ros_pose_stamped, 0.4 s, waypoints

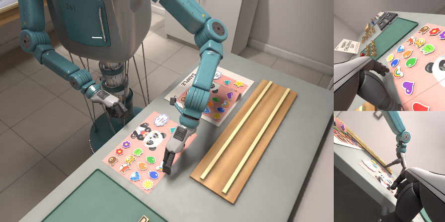R 335 218 11, 16 46 -87, 28 83 49, 29, tips 16 17 107, 16 77 108, 6 43 74. L 448 475 30, 0 0 -100, -98 20 0, 96, tips 15 12 123, 21 -106 124, 4 -106 125. Base. Camera 915 604 781, -65 -22 -73, -32 95 0
right_pose: {position: {x: 0.3353, y: 0.2184, z: 0.0112}, orientation: {x: 0.157, y: 0.955, z: 0.248, w: 0.044}}
right_gripper: {position: 0.0287}
right_thumb: {thumb_x: 0.0161, thumb_y: 0.0165, thumb_z: 0.1071}
right_index: {index_x: 0.0162, index_y: 0.0770, index_z: 0.1078}
right_middle: {middle_x: 0.0062, middle_y: 0.0435, middle_z: 0.0740}
left_pose: {position: {x: 0.4478, y: 0.4753, z: 0.0296}, orientation: {x: -0.633, y: 0.774, z: 0.000, w: 0.000}}
left_gripper: {position: 0.0960}
left_thumb: {thumb_x: 0.0149, thumb_y: 0.0123, thumb_z: 0.1230}
left_index: {index_x: 0.0213, index_y: -0.1060, index_z: 0.1241}
left_middle: {middle_x: 0.0041, middle_y: -0.1062, middle_z: 0.1252}
base: {forward: 0.0000, left: 0.0000, turn_left: 0.000}

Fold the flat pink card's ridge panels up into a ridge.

right_pose: {position: {x: 0.3348, y: 0.2221, z: 0.0080}, orientation: {x: 0.149, y: 0.955, z: 0.252, w: 0.040}}
right_gripper: {position: 0.0299}
right_thumb: {thumb_x: 0.0163, thumb_y: 0.0157, thumb_z: 0.1068}
right_index: {index_x: 0.0162, index_y: 0.0779, index_z: 0.1077}
left_pose: {position: {x: 0.4463, y: 0.4768, z: 0.0272}, orientation: {x: -0.625, y: 0.781, z: 0.000, w: -0.001}}
left_thumb: {thumb_x: 0.0151, thumb_y: 0.0126, thumb_z: 0.1229}
left_index: {index_x: 0.0212, index_y: -0.1060, index_z: 0.1242}
left_middle: {middle_x: 0.0039, middle_y: -0.1061, middle_z: 0.1256}
base: {forward: 0.0001, left: 0.0000, turn_left: 0.000}
